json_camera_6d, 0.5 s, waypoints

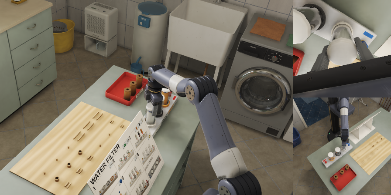R 24 58 1608, -11 77 63, 34 63 -70, 55. Base. Camera 1198, 10 -76 -64
{"arm": {"position": [0.024, 0.058, 1.608], "rotation": [0.933, -0.144, 0.330, 0.344, 0.627, -0.699], "gripper": 0.055}, "base": [0.000, 0.000, 0.000]}

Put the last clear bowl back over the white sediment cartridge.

{"arm": {"position": [0.024, 0.060, 1.609], "rotation": [0.882, 0.368, -0.295, -0.459, 0.530, -0.713], "gripper": 0.069}, "base": [0.000, 0.000, 0.000]}
